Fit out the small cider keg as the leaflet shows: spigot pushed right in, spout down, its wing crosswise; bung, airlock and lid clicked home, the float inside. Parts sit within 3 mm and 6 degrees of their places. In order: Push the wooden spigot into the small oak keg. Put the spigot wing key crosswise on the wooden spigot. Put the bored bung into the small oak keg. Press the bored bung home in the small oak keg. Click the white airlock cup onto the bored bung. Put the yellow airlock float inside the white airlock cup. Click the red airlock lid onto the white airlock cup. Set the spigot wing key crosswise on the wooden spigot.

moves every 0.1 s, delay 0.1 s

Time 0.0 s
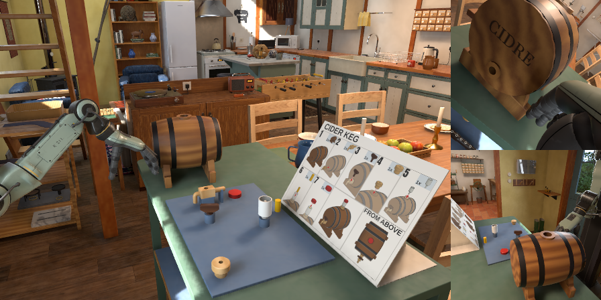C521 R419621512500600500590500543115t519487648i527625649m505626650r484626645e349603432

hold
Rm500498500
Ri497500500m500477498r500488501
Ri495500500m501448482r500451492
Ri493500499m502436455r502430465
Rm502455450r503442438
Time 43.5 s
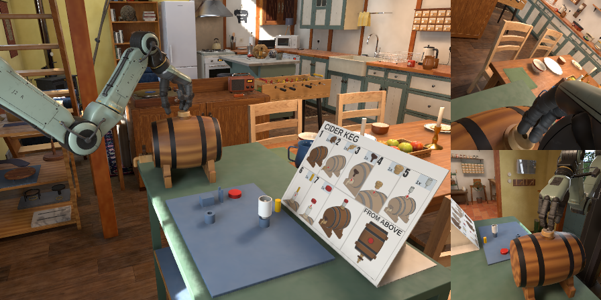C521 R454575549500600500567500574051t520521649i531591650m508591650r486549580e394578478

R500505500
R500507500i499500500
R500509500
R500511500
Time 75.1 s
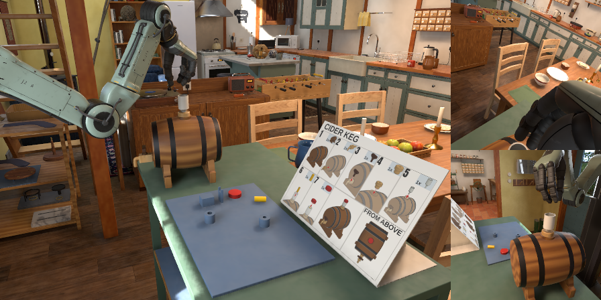C521 R456551550480596520569499572026t520534649i531579650m508579650r487548580e409566480

hold
Rt500499500i500502501m500499500
Rt499490502i498512503m499492496
Rt499474503i495528503m498478475
Rt500464501i491537499m499475455
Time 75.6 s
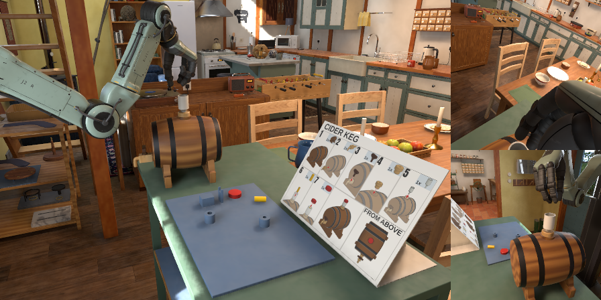C521 R456551550480596520569499572034t519528650i530587652m508573647r487548580e409566480

Rt501465496i493532495m501485451
Ri494518495m501499470
Rm501500486
Rm500499495
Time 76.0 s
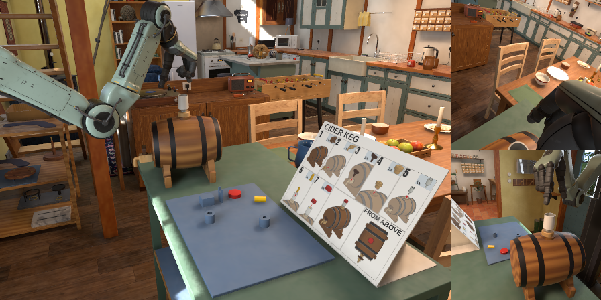C521 R456551550480596520569499572079t520489648i521621650m508554594r487548580e409566480

hold
Rt500499500
R503503498500500498500t500507501i499497500
R512513490500497494500t500511501i499494500
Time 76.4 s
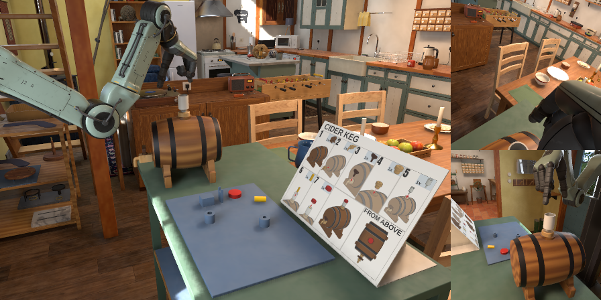C521 R456551550480596520569499572081t520487647i520622649m508552590r487548580e409566480

R521523483499495490500t500513501i500492500
R526528479499494488500t500512501i500495499
R528531478499493488500t500511500i500496498
R528532477498493488500t500510499i500495499
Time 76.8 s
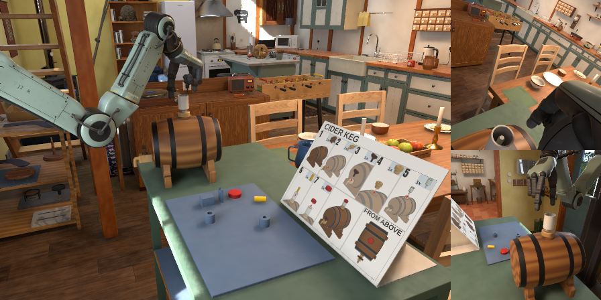C521 R466562542494598517562490578059t520503649i520610651m508552590r487548580e407573471

R528532477498494488500t500510493i500493500
R528532478498494488500t501511485i500491495
R528531478498493488500t502510483i500490489
R528531477498493489500i501490485
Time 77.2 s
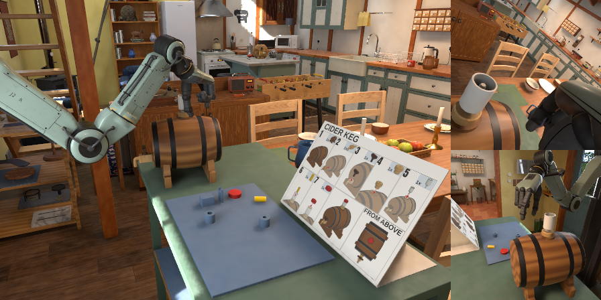C521 R477574533508599514553484583041t520517642i520602649m508552590r487548580e405578464

R529532477497493490500t501505494i502491486
R529532478496493490500t500506497i502491491
R528532478496494490500t500504498i500500501m500500499
R528532478496494491500t499498501i499503503
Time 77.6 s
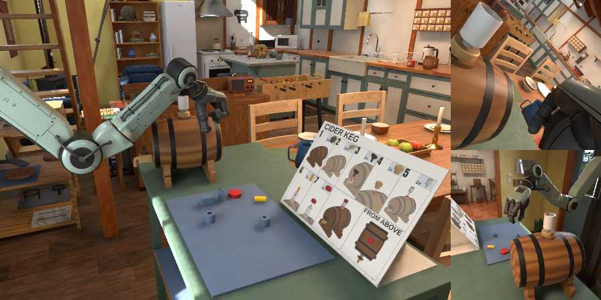C521 R491588523522597511540481590026t522525629i522588631m508552590r487548580e404582456

R529531477496493492500t500498500i500499498
R530531477495493494500t501501500i501497496
R530531478494494495500t501503499
R529531479493494495500i500497500
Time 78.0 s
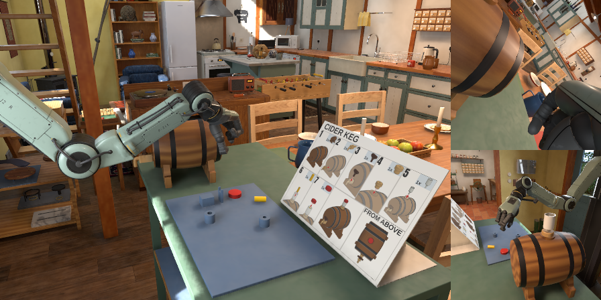C521 R504602512531595507528483594026t522525629i522587631m508552589r487548580e406582451

R529532478492493496500t500502499i500497499r500500499
R529531478492493496500t500499500i500499500r500500499
R528531479493494496500t500499500i500499500r500500501
R524533482494495496500t500503500i500496500m500500499r500500499
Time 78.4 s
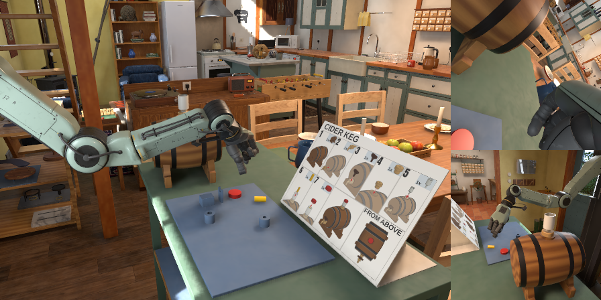C521 R519618501537593499516494599022t522527628i522585630m508552589r487548579e416574448

R518534487495496497500t500501500i500500501m500500501r500500501
R510531492i500501500m500500501
R504523497498499499500r500500501
R501512500
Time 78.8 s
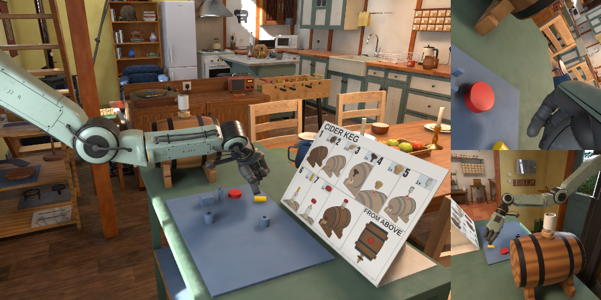C521 R526633495540592496511500599021t522528628i523584630m508552590r487548580e421569447

R500502501
hold
hold
R500506502t500502500i500498500
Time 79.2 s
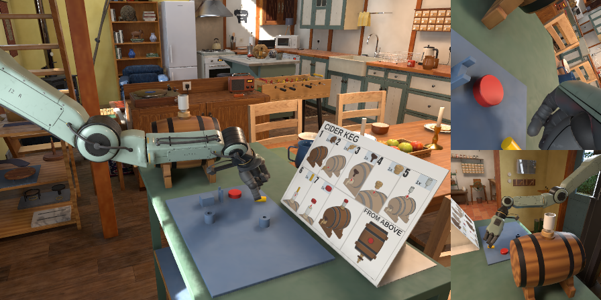C521 R526634496541591495511500599021t522528628i523584630m508552590r487548580e421569448

R500513503500499500500t500501500m500500499r500500499
R499515502500498500500t500504499i500496499m500500497r500500497
R499513500t500502500i500498500m500501500r501500500
R500508499t500501500m500500501r500500501
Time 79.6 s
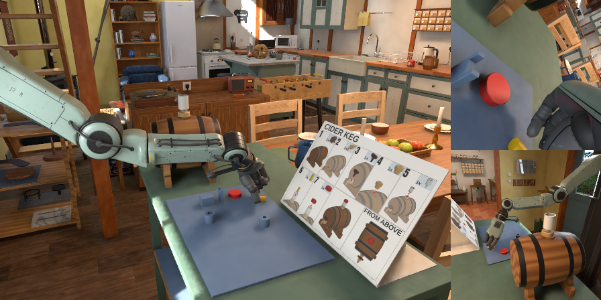C521 R526640496540591496509501600017t522531628i523581630m508552588r487548578e423567448

R500502500t500503500i500496499m500500499r500500499
Rt500501501i500499501m500500501r500500501
Rt500501500i500498500m500500501r499500500
Rt500500501i500501501r500500501
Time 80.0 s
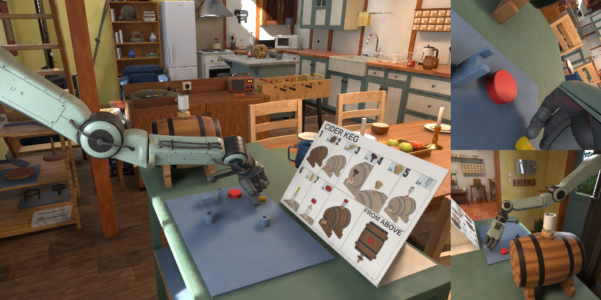C521 R526641496541591496509501600014t522533628i523579630m508552589r486548579e423567448

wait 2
R500501500
hold
R500500500
Rt500502500i500498500
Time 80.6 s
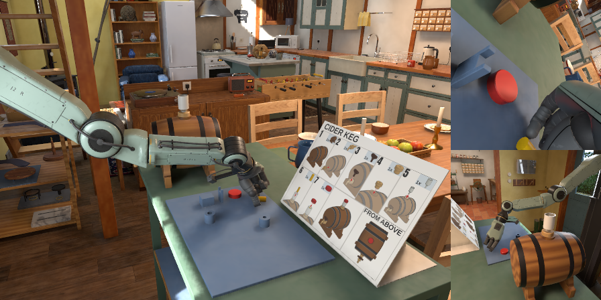C521 R526641496541591496509500600014t522533629i523580631m508552590r487548579e423567448

Rt500505500i501495500
hold
Ri501495500
Ri500495500
Rt500501500i500495500
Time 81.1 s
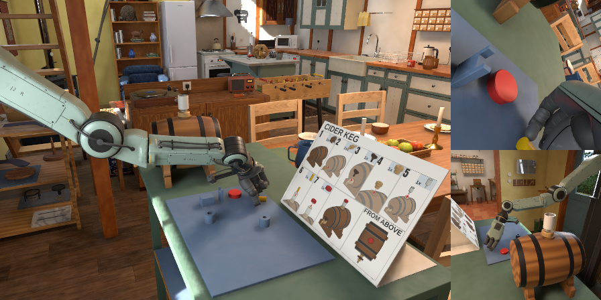C521 R526641496541591496509501600006t523538629i524574631m508552590r487548579e423567448

Rt500502500i500495500
Rt500498499i500499499
Rt500501498i500498498m500500499r500500499
Rt501504497i501496497m500500496r500500496
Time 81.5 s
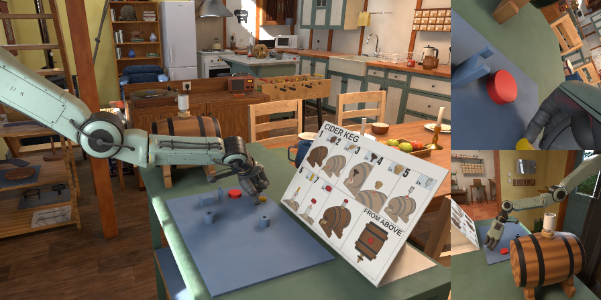C521 R526641496541591496509501600005t522537629i524571631m508552590r487548579e423567448

hold
R500501500t500505499i501495499m500500496r500500496
Rm500500496r500500497
Ri501495498m500500496r500500497
